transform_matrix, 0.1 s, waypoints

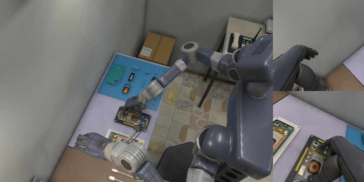R 467 68 849, -18 25 -95, 97 18 -14, 49, tips 15 3 125, 15 90 126, 7 44 74, -10 40 66, -21 39 59. L 451 389 1158, 26 0 -97, -97 0 -26, 96, tips 15 12 123, 21 -106 124, 4 -106 125, -12 -107 122, -28 -104 102. Base. Camera 195 613 2029, 23 -50 -84, -88 -48 4
right matrix: -0.133 0.975 -0.179 0.467 0.952 0.176 0.252 0.068 0.277 -0.137 -0.951 0.849; gripper: 0.049; thumb: 0.015 0.003 0.125; index: 0.015 0.090 0.126; middle: 0.007 0.044 0.074; ring: -0.010 0.040 0.066; little: -0.021 0.039 0.059
left matrix: -0.002 -0.966 0.259 0.451 -1.000 0.002 0.000 0.389 0.000 -0.259 -0.966 1.158; gripper: 0.096; thumb: 0.015 0.012 0.123; index: 0.021 -0.106 0.124; middle: 0.004 -0.106 0.125; ring: -0.012 -0.107 0.122; little: -0.028 -0.104 0.102
base: 0.000 0.000 0.000

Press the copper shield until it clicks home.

right matrix: -0.138 0.970 -0.198 0.465 0.954 0.184 0.236 0.068 0.266 -0.156 -0.951 0.840; gripper: 0.050; thumb: 0.015 0.003 0.124; index: 0.015 0.090 0.125; middle: 0.007 0.044 0.073; ring: -0.010 0.041 0.065; little: -0.022 0.039 0.059
left matrix: 0.000 -0.965 0.261 0.452 -1.000 0.002 0.007 0.390 -0.007 -0.261 -0.965 1.158
